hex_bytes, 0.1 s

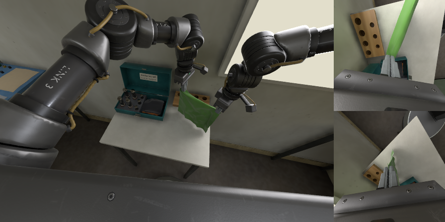R 237 454 322, -1 100 8, -70 5 -71, 2. L 90 455 463, 8 100 1, -59 5 -81, 1. Base. Head 5 55. Camera 693, 0 82 57, 100 0 0

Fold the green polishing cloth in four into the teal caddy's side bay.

80381483882480080BF957FA81483C81C80780EF9C800800800800800
